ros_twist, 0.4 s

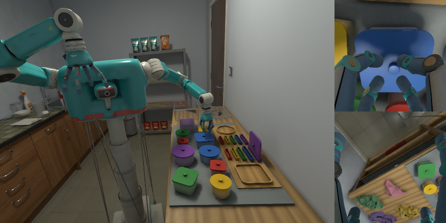R 355 0 1386, 0 0 -100, 0 100 0, 126, tips 0 -73 123, 72 0 123, 0 72 123, -72 0 123. L 38 581 969, -1 2 -100, 81 59 1, 27, tips 0 20 123, 21 0 123, 0 -20 123, -20 0 123. Base. Camera 1001 215 1485, -93 11 -34, 15 99 -9

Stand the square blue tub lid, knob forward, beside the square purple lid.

right_twist: {linear: {x: 0.000, y: 0.000, z: 0.000}, angular: {x: 0.00, y: 0.00, z: 0.00}}
right_gripper: {position: 0.126}
right_thumb: {thumb_x: 0.000, thumb_y: 0.000, thumb_z: 0.000}
right_index: {index_x: 0.000, index_y: 0.000, index_z: 0.000}
right_middle: {middle_x: 0.000, middle_y: 0.000, middle_z: 0.000}
right_ring: {ring_x: 0.000, ring_y: 0.000, ring_z: 0.000}
left_twist: {linear: {x: 0.000, y: -0.045, z: -0.009}, angular: {x: -0.19, y: 0.04, z: 0.00}}
left_gripper: {position: 0.027}
left_thumb: {thumb_x: 0.000, thumb_y: 0.000, thumb_z: 0.000}
left_index: {index_x: 0.000, index_y: 0.000, index_z: 0.000}
left_middle: {middle_x: 0.000, middle_y: 0.000, middle_z: 0.000}
left_ring: {ring_x: 0.000, ring_y: 0.000, ring_z: 0.000}
cmd_vel: {linear: {x: 0.000, y: 0.000}, angular: {z: 0.000}}
